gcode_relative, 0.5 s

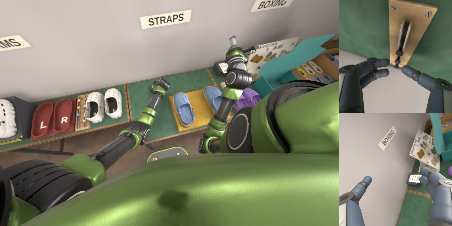R 524 -501 1220, 66 -70 -27, -69 -43 -58, 105, tips 0 -62 145, 12 60 147, -12 60 147. L 674 -64 834, 58 -21 -79, 1 97 -25, 23, tips 0 21 129, 12 -20 130, -12 -19 131. Base. Camera 91 -17 1620, 39 -10 -92, -25 -97 0

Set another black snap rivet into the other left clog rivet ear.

T1 G91 G1 X0.0 Y0.0 Z0.0 A0.0 B0.0 C0.0 S105.2
T2 G91 G1 X-2.4 Y-1.0 Z-18.1 A0.0 B0.0 C0.0 S23.2
